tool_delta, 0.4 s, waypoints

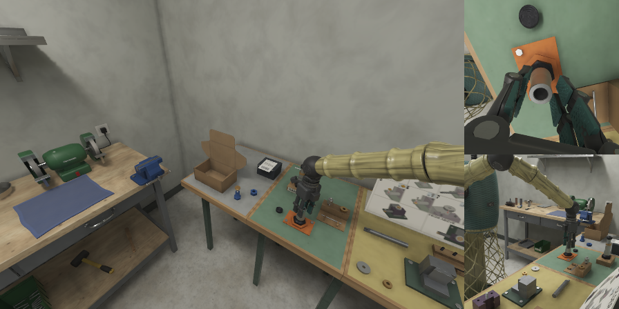R 315 635 573, 1 100 0, 93 0 37, 40. Camera 724, 0 52 85, 100 0 0

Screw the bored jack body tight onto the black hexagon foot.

R500499501500500402500
